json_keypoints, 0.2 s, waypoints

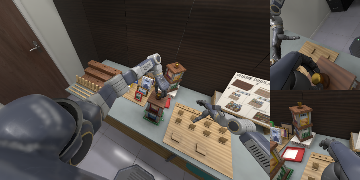R 584 -119 286, -1 58 -81, 100 2 0, 96, tips 15 -31 112, 21 124 112, 4 125 113, -13 125 109, -29 120 90. L 585 124 306, 0 0 -100, 43 90 0, 23, tips 16 -27 124, 24 -66 125, 6 -66 125, -10 -42 56, -22 -42 51. Base. Head 30 48. Camera 103 37 873, 57 33 -75, 50 -87 0
{"right": {"points": [585.3, -188.7, 383.8, 526.3, -119.8, 286.2, 642.3, -118.0, 286.2], "thumb": [14.9, -31.3, 111.6], "index": [21.2, 124.1, 111.7], "middle": [3.8, 125.3, 113.0], "ring": [-12.8, 125.2, 109.4], "little": [-28.9, 119.7, 89.7]}, "left": {"points": [584.6, 124.0, 425.9, 594.2, 143.8, 305.9, 575.6, 104.6, 305.8], "thumb": [15.8, -27.4, 124.1], "index": [23.7, -65.7, 125.1], "middle": [6.2, -66.0, 124.8], "ring": [-10.2, -41.8, 56.5], "little": [-21.8, -41.6, 51.4]}, "base": [0.0, 0.0, 0.000], "head": [0.525, 0.845]}

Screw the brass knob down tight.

{"right": {"points": [585.0, -187.5, 384.2, 526.0, -118.7, 286.5, 642.0, -116.9, 286.6], "thumb": [14.9, -31.1, 111.4], "index": [21.3, 124.3, 111.4], "middle": [3.8, 124.8, 112.3], "little": [-29.1, 121.2, 88.7]}, "left": {"points": [585.4, 125.2, 425.1, 595.6, 147.5, 305.1, 574.6, 103.4, 305.1], "thumb": [15.8, -24.0, 124.1], "index": [23.7, -69.4, 125.1], "middle": [6.2, -69.6, 124.8], "ring": [-10.4, -41.9, 56.4], "little": [-21.2, -40.8, 51.5]}, "base": [0.1, 0.0, 0.000]}
